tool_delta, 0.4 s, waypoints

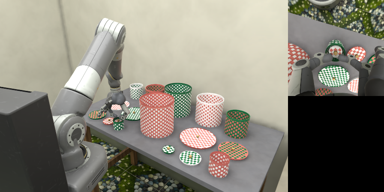R -175 649 1152, 0 100 0, -89 0 46, 14, tips 0 -21 158, 30 118 162, 0 16 160, -30 118 162. Base. Camera 718, -1 41 91, 100 3 0

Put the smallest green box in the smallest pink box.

R501500479500500500501t500500500i500505496m500501500r500505496
